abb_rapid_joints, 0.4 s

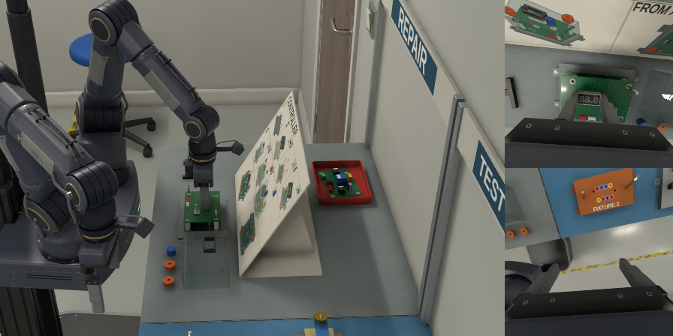R joints 30 -8 -13 96 -17 78 -41, 251 -497 1065, 0 0 -100, 0 -100 0, 110. L joints -65 42 -39 109 10 48 31, 366 1 906, 0 0 -100, 12 -99 0, 39. Torso joints 481. Base. Camera 596 -1494 2002, -6 83 -55, 100 7 0
T_ROB_R: MoveAbsJ [29.9,-7.8,-12.8,96.1,-16.6,77.9,-41.3], vmax, fine, tool0;
T_ROB_R: g_MoveTo 110.0;
T_ROB_L: MoveAbsJ [-65.3,41.6,-38.9,109.2,10.4,47.7,31.1], vmax, fine, tool0;
T_ROB_L: g_MoveTo 38.8;
Set_torso [480.9];
Set_base [0.0,0.0,0.0];

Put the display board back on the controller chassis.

T_ROB_L: MoveAbsJ [-65.4,41.7,-38.9,109.3,10.4,47.6,31.1], vmax, fine, tool0;
T_ROB_L: g_MoveTo 53.9;
Set_base [0.2,-0.2,0.0];
